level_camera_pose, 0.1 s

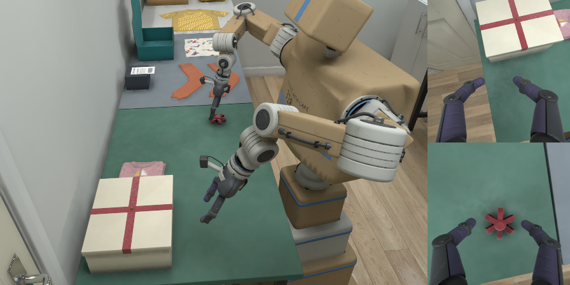R -6 838 1333, -20 98 4, 23 1 97, 84, tips 0 -50 146, 0 50 147. L -27 684 637, -50 86 4, 11 2 99, 52, tips 0 34 146, 0 -34 146. Base. Camera 1694, -1 60 80, 100 1 0
R498709583480598504523501597084t500500500i500500500 L493671409450586504511502599052t500500500i500500500 B500500500

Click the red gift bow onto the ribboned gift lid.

R499711583480598504523501597084
